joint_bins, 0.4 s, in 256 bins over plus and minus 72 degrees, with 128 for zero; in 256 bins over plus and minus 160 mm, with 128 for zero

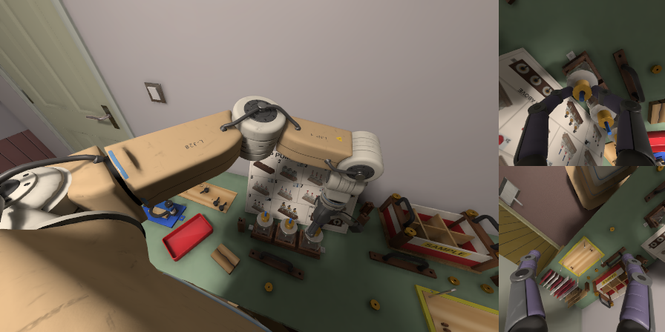R joints 157 46 -124 129 -78 44 104, 282 -316 355, 0 0 -100, 50 87 0, 126, tips 0 -74 146, 0 74 147. L joints 95 -9 -106 62 -76 10 149, 421 38 121, 0 0 -100, -98 22 0, 25, tips 0 22 146, 0 -20 147. Torso joints 466. Base. Head 38 42. Camera 90 49 623, 59 45 -67, 61 -79 0

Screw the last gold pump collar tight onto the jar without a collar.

128 128 128 128 128 128 128 255 128 128 128 128 128 128 131 127 122 130 133 133 120 16 128 111 118 128 149 112 128 128 128 128 128 128
